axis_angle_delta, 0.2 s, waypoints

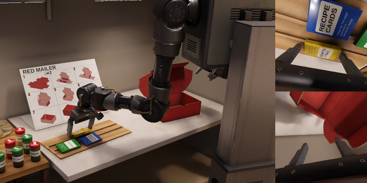R 515 -160 221, 75 6 -66, 28 87 40, 76. L 374 531 31, 24 14 -96, -49 87 0, 110. Base. Camera -1029 741 741, 89 -30 -34, -31 -95 5

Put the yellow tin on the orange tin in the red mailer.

right position: 0.0 0.0 0.0
left position: 0.0 0.0 0.0; gripper: 7.9
base: 0.0 0.0 0.0
